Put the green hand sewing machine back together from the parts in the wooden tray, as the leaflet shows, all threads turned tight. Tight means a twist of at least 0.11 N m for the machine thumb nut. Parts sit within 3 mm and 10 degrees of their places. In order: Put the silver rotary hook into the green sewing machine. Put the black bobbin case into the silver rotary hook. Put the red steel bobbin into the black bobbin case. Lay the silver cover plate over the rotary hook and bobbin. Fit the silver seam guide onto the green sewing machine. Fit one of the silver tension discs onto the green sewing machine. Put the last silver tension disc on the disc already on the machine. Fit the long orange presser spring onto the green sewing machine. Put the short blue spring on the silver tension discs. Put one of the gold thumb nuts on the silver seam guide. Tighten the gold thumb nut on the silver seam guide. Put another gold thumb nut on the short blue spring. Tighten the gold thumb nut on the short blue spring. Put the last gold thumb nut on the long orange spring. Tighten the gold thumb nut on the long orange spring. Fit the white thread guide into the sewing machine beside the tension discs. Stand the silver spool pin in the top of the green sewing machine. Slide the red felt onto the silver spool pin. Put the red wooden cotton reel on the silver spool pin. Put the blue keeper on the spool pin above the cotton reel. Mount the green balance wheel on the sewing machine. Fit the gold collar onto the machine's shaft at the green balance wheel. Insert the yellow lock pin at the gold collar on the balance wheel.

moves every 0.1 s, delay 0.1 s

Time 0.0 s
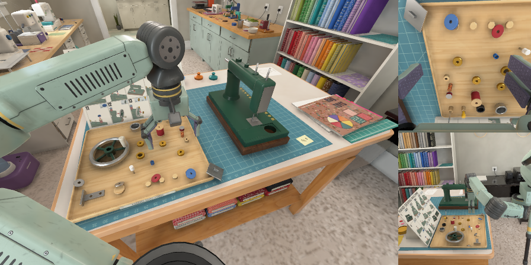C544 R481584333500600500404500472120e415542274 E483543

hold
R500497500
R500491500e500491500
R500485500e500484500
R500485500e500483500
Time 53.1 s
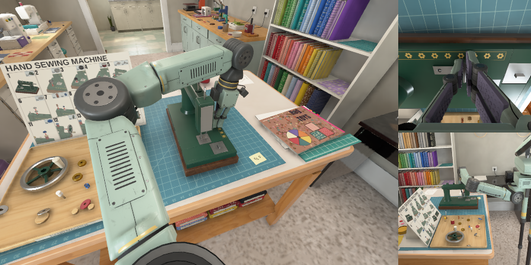C544 R516600370483598495529500404004e453549321 E483543

R500500500500500500508
hold
hold
hold
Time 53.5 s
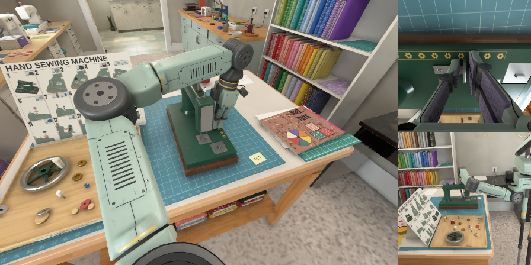C544 R516600370483598495529500404014e453549321 E483543

hold
R502487497501500501500
R504476492503500502500
R510482476507500505500
R514495460511501509500
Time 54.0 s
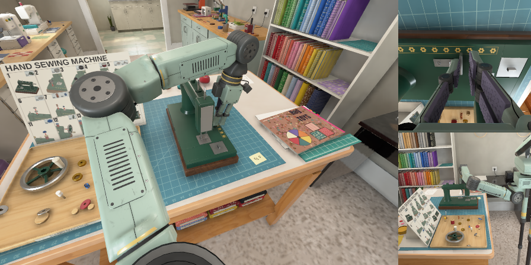C544 R518593365480598500529506404014e453544319 E483543

R509502451513501510500
R500505448511501509500
R486505449507501508500
R475504454503501505500
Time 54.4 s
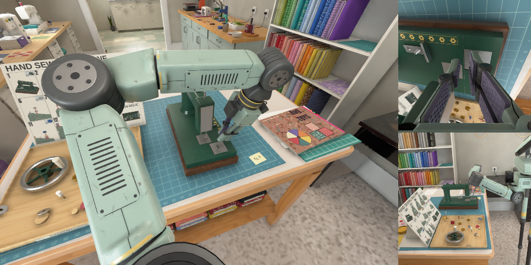C544 R518595343466592518524527407014e450535312 E483543

R465502460499501503500
R457501464497500502500e460507471
R454500470495500500500e457513467
R451500472494501500500e455516461
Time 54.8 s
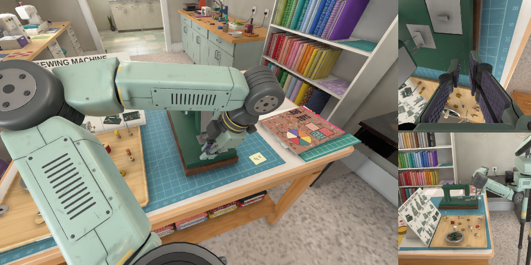C544 R500595327464592517522526406014e433537299 E483543

R451499475493501500500e459519459
R450499477493500500500e462520454
R449500479493500500500e468509443
R447500479493501501500e475499432
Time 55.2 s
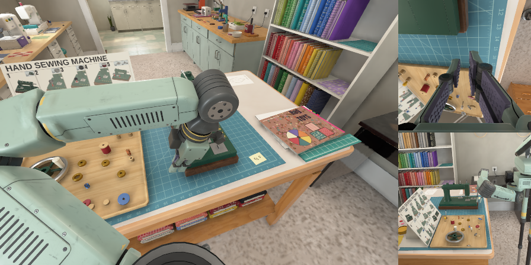C544 R478595317465593509521517404014e416544277 E483543

R447499480494501501500e482500433
R448500481494501502500e488502437
R447502483495501503500e494502440
R447502483496501504500e501499442
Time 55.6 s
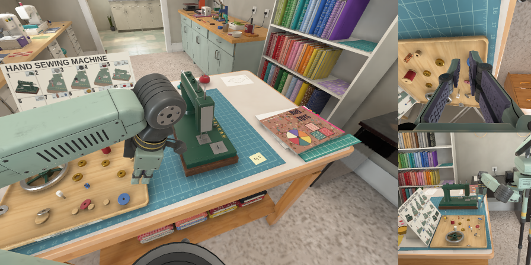C544 R455596309463593502519510402014e409545249 E483543

R446503484496501506500e504498446
R445504485497501507500e504506454
R445505488497501507500e506503457
R445506489498501506500e512496461
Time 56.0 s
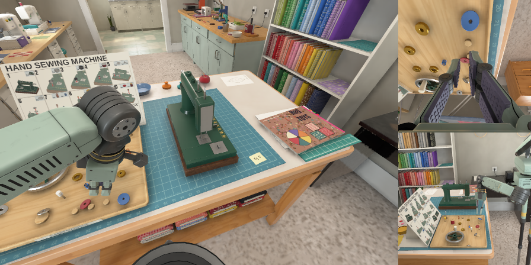C544 R431597303456590498517506402014e411546227 E483543

R444506491498501506500e510500467
R444506493497502505500
R444506495496502504500
R444506496496501502500
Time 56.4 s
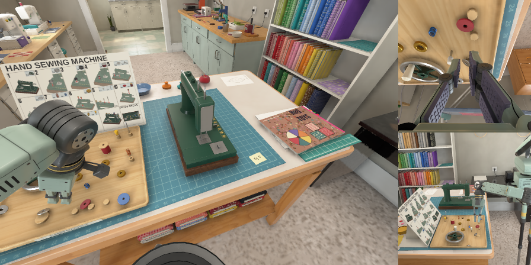C544 R406600300450586495514503401014e414548216 E483543

R445505497496501501500
R444505498495501500500
R445505499495501499500
R445505500495501499500
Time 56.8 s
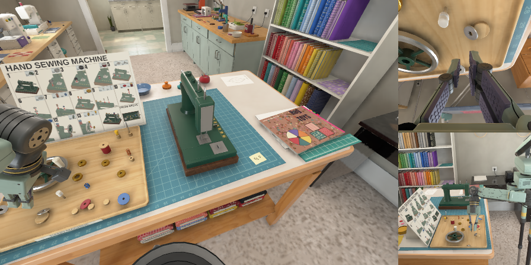C544 R382602299451586489513495401014e413550216 E483543

R454505501495501499500
R465503501496501499500
R479502500498501499500
hold
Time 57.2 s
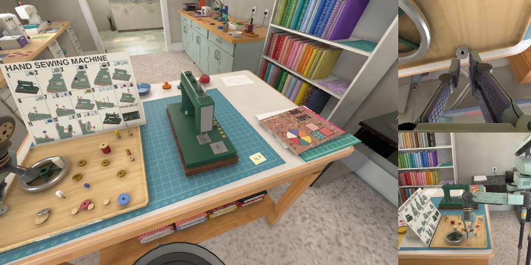C544 R367604300453587484512489401014e411551220 E483543

R499500501
R500500501
hold
hold
R498505500498503499524
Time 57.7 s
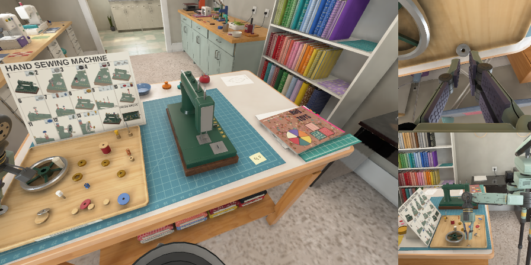C544 R367604300453587485511489401014e411551220 E483543

R496510500496507499500
R494514500496506499500e497508500
R494516499498504499500e496512500
R494515498e498508499
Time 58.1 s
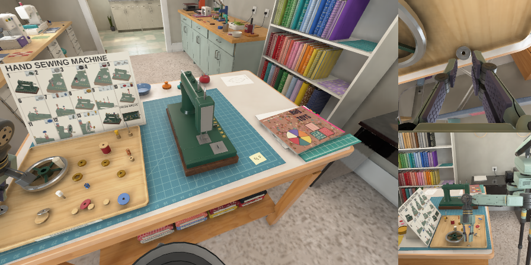C544 R365609300453587484504484401031e410555220 E483543

R495512498e499506499
R497507499
hold
hold
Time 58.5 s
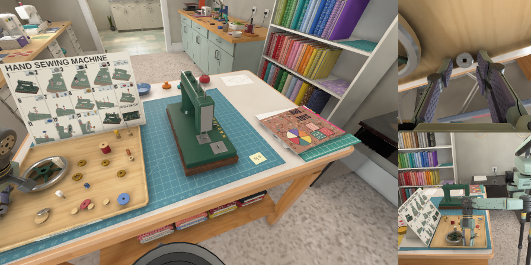C544 R363612299453587485503484401038e409556220 E483543

hold
hold
R500501500500500500487
hold
hold
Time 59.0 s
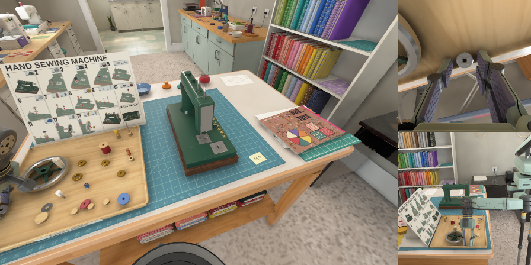C544 R363612299453587484503484401036e409556220 E483543

hold
hold
hold
hold
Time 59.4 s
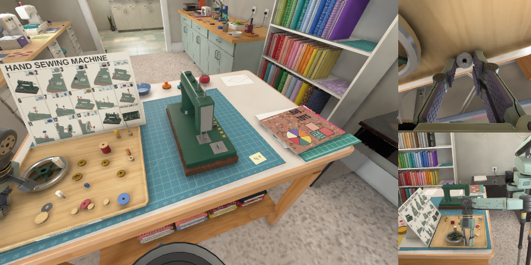C544 R363613299453587484503484401026e409556220 E483543

hold
hold
R499499500
R501493501
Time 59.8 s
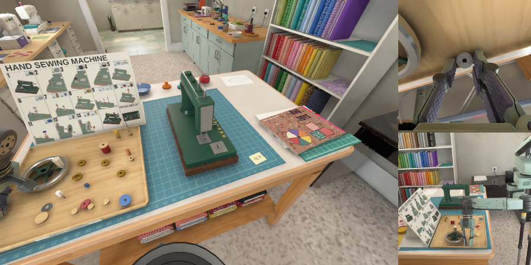C544 R363612299453587484503484401026e409556220 E483543

R503487501
R503490501
hold
hold
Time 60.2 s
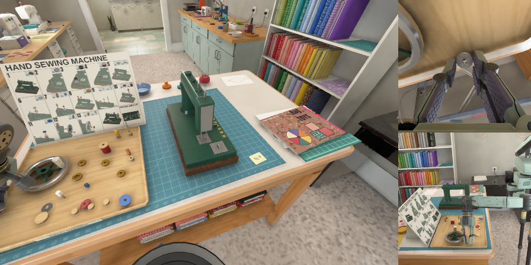C544 R364609300453587484503484401026e410554220 E483543

R500500500
R503498501500501500500
R514493508501504498500
R528486517503507496500
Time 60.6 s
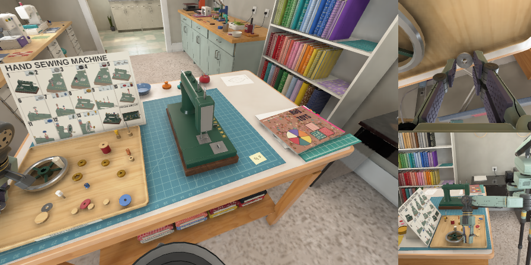C544 R367608301453587486500484401026e410553220 E483543

R538481523503509495500
R543479525503509494500
R544479526502509494500
R545479527502510495500e497495515
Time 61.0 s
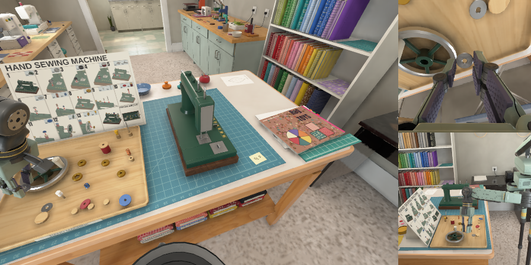C544 R385599311459591496485489402026e410549224 E483543

R545478526502510495500e497495518
R545478526501509495500e499490521
R545478526500509495500
R545478526500509494500
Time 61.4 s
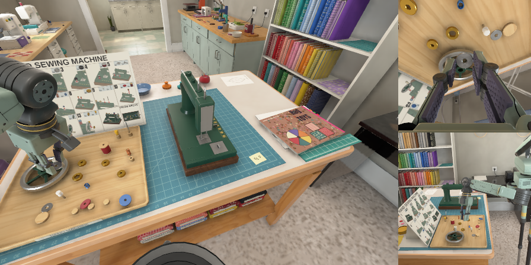C544 R405589322465594503471492405026e410545232 E483543

R545478527501509494500
R543479526501509494500
R544478527502510494500
R545478527503510494500
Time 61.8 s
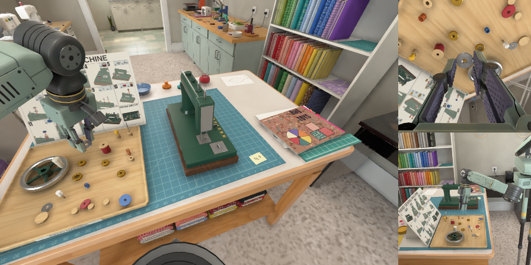C544 R424579334474596509457497410026e411541245 E483543

R545479527503510493500
R543479527504510493500
R544478528504511492500
R545479527504511493500
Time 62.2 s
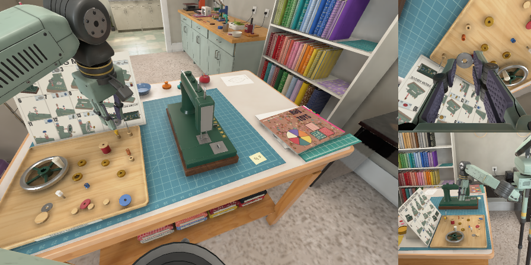C544 R444569345487598517443506418026e413538259 E483543

R545479526504511493500
R545479525503510494500
R545480524501510496500
R545480523498510497500e520493543
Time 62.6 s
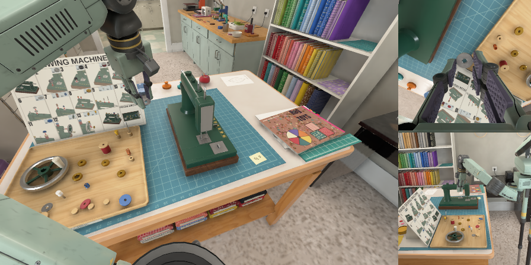C544 R465560356498598521432514428026e419535274 E483543

R547480523496509498500e525496550
R547482522494508499500e532493548
R549483521492508501500
R546486518491507502500
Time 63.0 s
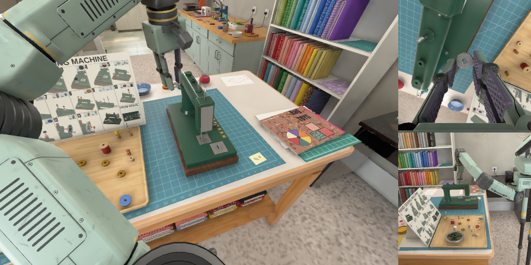C544 R485552366501599511423508436026e434531295 E483543

R539495514492505502500
R525506510494503501500
R512507505
hold
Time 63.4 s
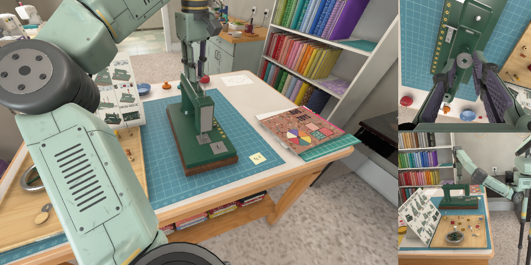C544 R498552370500600501420500440025e447530306 E483543

hold
R499499500500500500500
hold
hold
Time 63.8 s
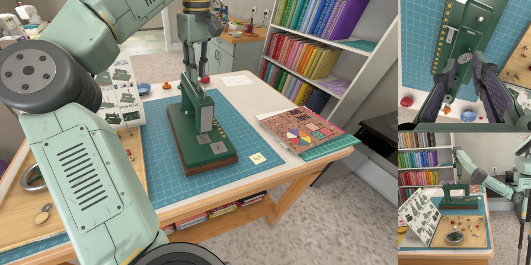C544 R498552370500600501420500440025e447530306 E483543

hold
R500496500
R500492499
R500494495
R500498491
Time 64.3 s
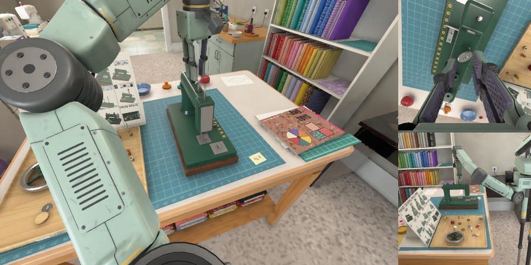C544 R498550370500600501420501440025e447529305 E483543

R500500490
R500500490
R500501493
R500503498
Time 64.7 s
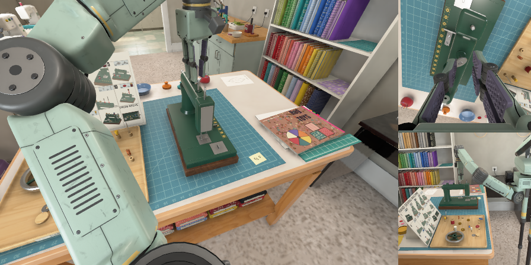C544 R498550365500600502420501440025e445528303 E483543

R501504500
R502503500
R502503500
R501503500
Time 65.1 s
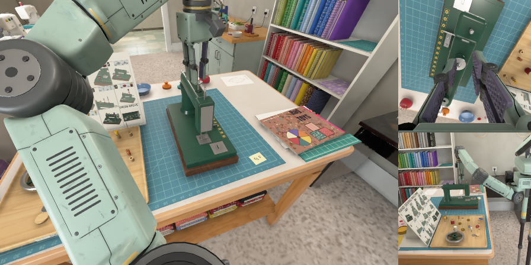C544 R499551365500600501420501440025e444529303 E483543

R501502500
hold
hold
hold
R490495495503493498507
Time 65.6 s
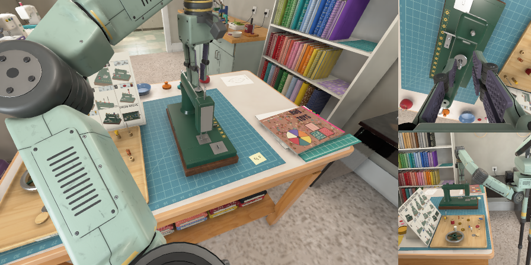C544 R499552365500600501420501440025e444529303 E483543

R478493489506486496500
R467500482507479494500
R460512480506473493500
R457518479504472493500
